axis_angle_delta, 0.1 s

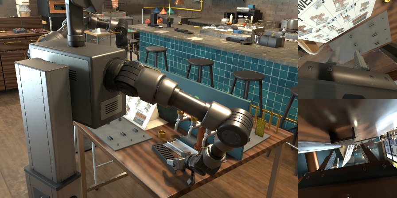R 352 -301 53, 44 78 -44, -87 49 0, 77. L 611 261 312, 0 0 -100, -86 -51 0, 44. Base. Camera -696 -880 817, 76 54 -36, 59 -81 2

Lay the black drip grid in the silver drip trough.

right position: 0.7 1.2 -2.0; rotation: -0.78 -0.62 0.04 0.1
left position: 0.0 0.0 0.0
base: 0.0 0.0 0.0
